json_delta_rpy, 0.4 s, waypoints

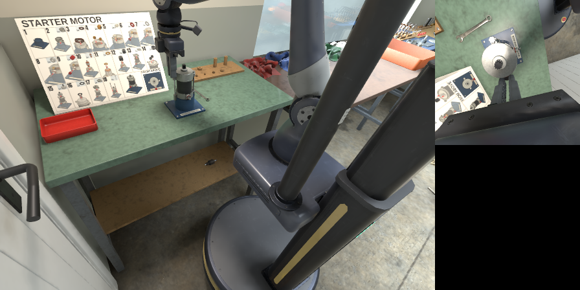R 446 258 1003, -1 0 -100, -100 2 1, 9. Base. Camera -227 519 1353, 59 -43 -69, -51 -85 9

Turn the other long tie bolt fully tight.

{"arm": {"position": {"x": 1.4, "y": -0.8, "z": 0.3}, "rotation": {"roll": -0.1, "pitch": 0.1, "yaw": -12.5}, "grip": 0.06}}
